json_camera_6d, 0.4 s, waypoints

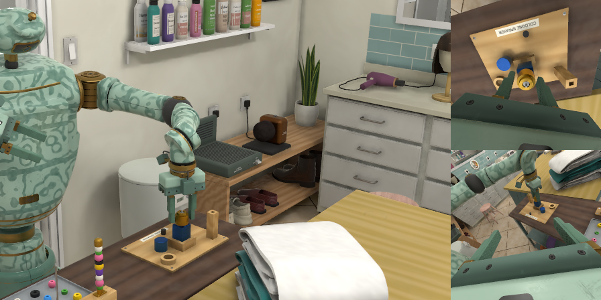R -465 -7 1648, 87 37 32, 14 44 -89, 110. L -113 171 1715, -3 94 33, 89 -12 44, 45. Camera 822, 4 -94 -33
{"right": {"position": [-0.465, -0.007, 1.648], "rotation": [0.471, -0.818, -0.329, 0.142, 0.438, -0.888], "gripper": 0.110}, "left": {"position": [-0.113, 0.171, 1.715], "rotation": [-0.460, -0.306, 0.834, 0.887, -0.123, 0.444], "gripper": 0.045}}

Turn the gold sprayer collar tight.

{"right": {"position": [-0.465, -0.008, 1.648], "rotation": [0.471, -0.819, -0.328, 0.142, 0.438, -0.888], "gripper": 0.110}, "left": {"position": [-0.113, 0.171, 1.715], "rotation": [-0.452, -0.308, 0.837, 0.891, -0.120, 0.438], "gripper": 0.023}}
